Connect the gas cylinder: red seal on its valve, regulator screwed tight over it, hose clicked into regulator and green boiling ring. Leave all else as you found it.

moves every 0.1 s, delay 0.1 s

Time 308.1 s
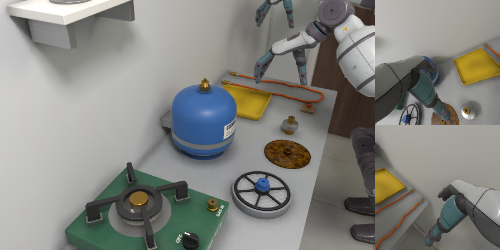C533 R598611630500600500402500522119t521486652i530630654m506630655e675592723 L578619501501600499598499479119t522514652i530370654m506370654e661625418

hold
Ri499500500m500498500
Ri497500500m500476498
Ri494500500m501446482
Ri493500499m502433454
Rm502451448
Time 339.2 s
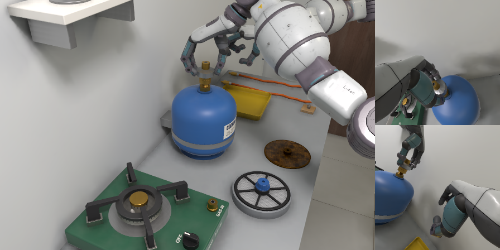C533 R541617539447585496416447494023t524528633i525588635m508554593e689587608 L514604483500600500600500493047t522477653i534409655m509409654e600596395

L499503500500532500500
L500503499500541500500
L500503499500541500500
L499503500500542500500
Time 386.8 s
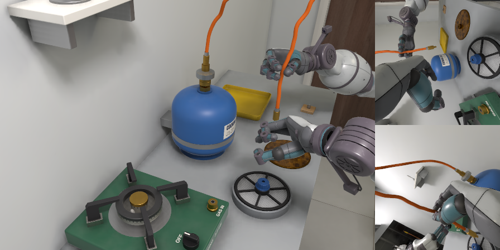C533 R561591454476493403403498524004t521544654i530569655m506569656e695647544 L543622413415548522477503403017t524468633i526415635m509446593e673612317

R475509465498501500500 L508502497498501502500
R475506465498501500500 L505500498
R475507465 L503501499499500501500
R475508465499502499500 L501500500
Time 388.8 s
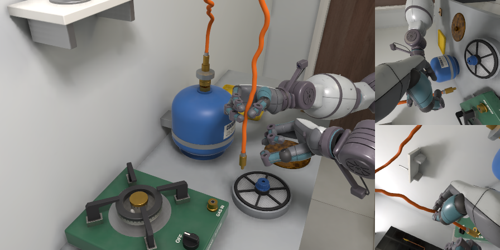C533 R534599417473487405404500527004t521544654i530569655m506569656e669638517 L546622412414546522475500403017t524468633i526415635m509446593e677611316

hold
hold
hold
hold
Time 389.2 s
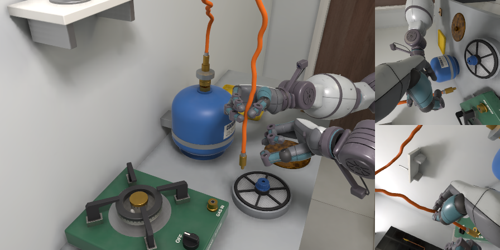C533 R534599417473487405404500527004t521544654i530569655m506569656e669638517 L546622412414546522475500403017t524468633i526415635m509446593e677611316

hold
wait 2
L494513500499500499500t500499500
L488524500498500498500t500496499i500504499m500500499
R499500500499500500500 L482526501498500497500t500499500i500501500m499500500
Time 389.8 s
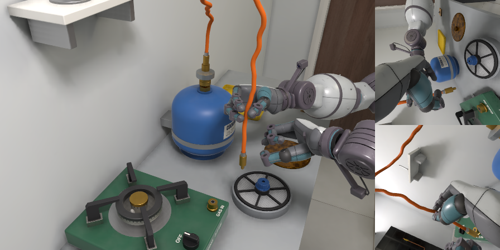C533 R534599417473487405404500527004t521544654i530569655m506569656e669639517 L544625412414547521475499403017t524468633i526415635m509446593e675612317

L480518502t500498499i500502499m500500499
L480509503t500494498i501506498m500500497
L482504504t500501500i500500501m500500501
L486500504t500498500i500503500m500500499
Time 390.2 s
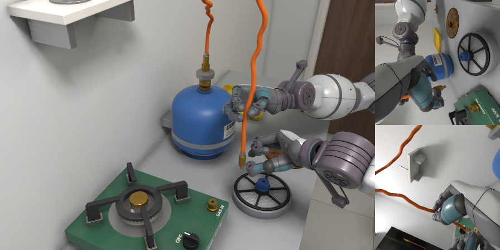C533 R534599417473486405404500527004t521544654i530569655m506569656e669638517 L537632413415549521475498403010t524463632i526420634m508446591e669615321

L491500503t500503501i500497501m500500502
Lt500501501
hold
L500500500
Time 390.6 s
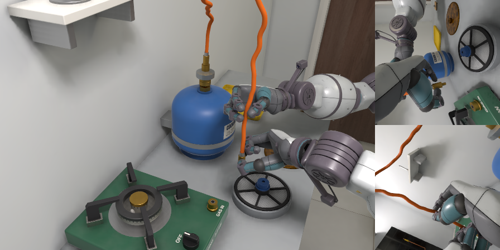C533 R534599417473486405404500527004t521544654i530569655m506569656e669638517 L533632414415549521475498403013t524465633i526418635m508446593e667615323

hold
hold
Lt500498500i500501500
Lt500495500i500505500
hold
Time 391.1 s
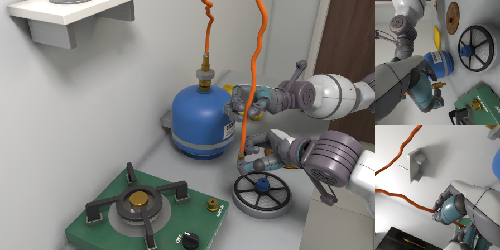C533 R534599417473486405404500527004t521544654i530569655m506569656e669638517 L533632414415549521475498403013t524465633i526418635m508446593e667615323

Li500505500
Li501505500
hold
Lt500498500i501505500
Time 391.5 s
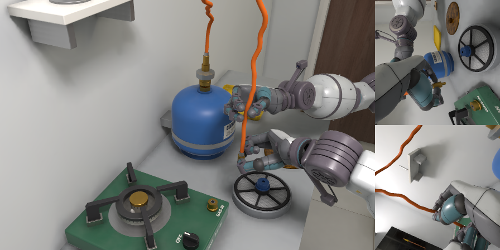C533 R534599417473486405404500527004t521544654i530569655m506569656e669638517 L533632414415549521475498403005t524461633i527425635m508446593e667615323

Lt500501500i500501500
Lt501492496i501508496m500500498
Lt502483492i503515491m500501496
Lt503477488i504520487
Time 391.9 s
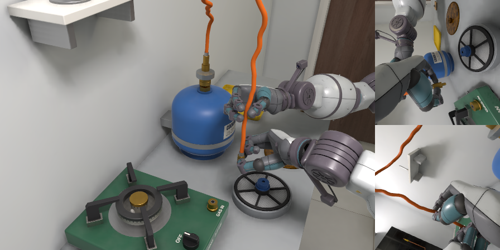C533 R534599417473486405404500527004t521544654i530569655m506569656e669638517 L533632414415549521475498403004t524461633i527427635m508446592e667615323

Li504519488m500500496
Lt502478489i503521488m500500496
Lm500500496
Lm500500496
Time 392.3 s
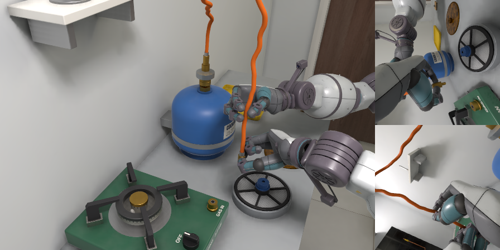C533 R534599417473486405404500527004t521544654i530569655m506569656e669638517 L533632414415549521475498403001t524458632i527428635m508446587e667615323

Li504521487m500500496
hold
Lt503478488m500500497
hold
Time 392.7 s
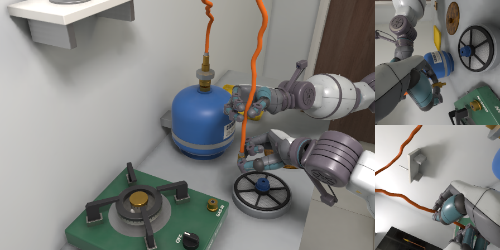C533 R534599417473486405404500527004t521544654i530569655m506569656e669638517 L533632414415549521475498403001t524458633i527428635m508446582e667615323

Lm500499498
hold
Lm500498498
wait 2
Rt502519494i499491496m500494496
Rt501500498i500507500m500509499e499499502
Rt500478499i500525500m500524499
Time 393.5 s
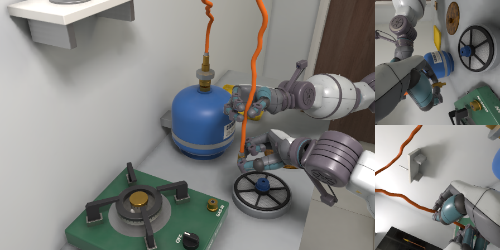C533 R534599417473486405404500527004t521544654i530569655m506569656e669638517 L533632414415549521475498403002t524458633i527428635m508444578e667615323

Rt500470499i500523500m500527499
Rt500473500i500524499m500521499
Ri500512499m500511499
Rt500496500
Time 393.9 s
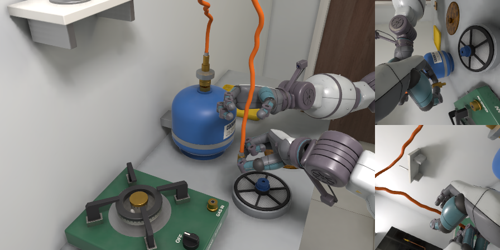C533 R534599417473486405404500527055t521519653i530594655m506596655e669638517 L533632414415549521475498403002t524458633i527428635m508444578e667615323

hold
hold
hold
Re499499502
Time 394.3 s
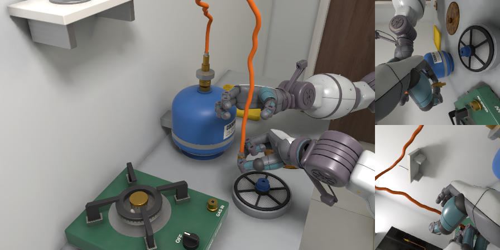C533 R534599417473486405404500527065t521515653i530601654m506600654e669638517 L533632414415549521475498403002t524458633i527428635m508444578e667615323

hold
Re498498505
L499501499501500500500
R500500502e498498506 L496502496502500502500
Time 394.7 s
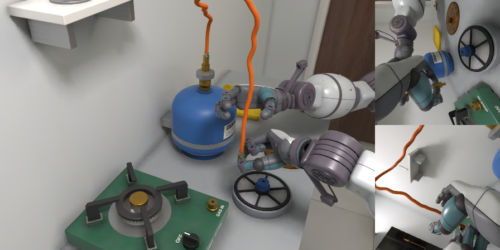C533 R534599417473486405404500527065t521515653i530601654m506600654e668638518 L533632414415549521475498403002t524458633i527428635m508444578e667615323

R501501503e499498508 L492505492504499505500
R503501509e501499513 L488507489506499508500
R505502516e504500519 L484510485508499510500
R508503527e507501528 L481511483509499511500
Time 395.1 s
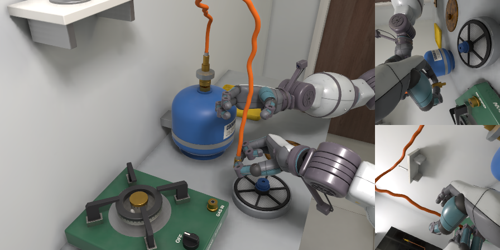C533 R534599418473486405404500527065t521515653i530601654m506600654e668637521 L530634411412543522476502403002t524458633i527428635m508444578e669619326

R510505536e510500538 L480513483509499511500
R512507543e513498546 L482513485508499510500
R513507547e514494551 L484514487507498509500
R513506542e512492547 L486514489505498507500
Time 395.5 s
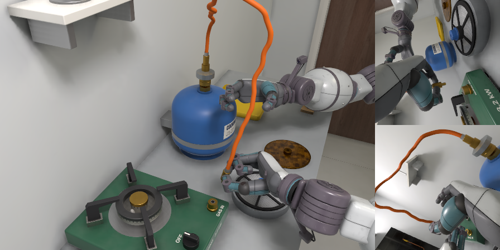C533 R538601432472486405404500528065t521515653i530601654m506600654e672638534 L522638405407527526476510404002t524458633i527428635m508444578e672632338

R510504532e509493536 L488515491504499505500
R506503518 L490512492503499503500
R502501507 L493510494502500502500
L495505496
